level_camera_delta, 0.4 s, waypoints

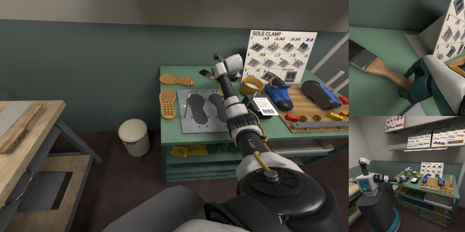R 342 479 677, -6 99 15, 71 -6 70, 16, tips 16 25 124, 15 67 125, 6 45 65, -10 41 58, -22 41 52. Base. Head -30 45. Camera 497, 4 77 63, 100 -5 0

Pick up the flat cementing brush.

R509500495485468491485t500507498i501493498m500500500r500500500l500500501 B500500500 E501500
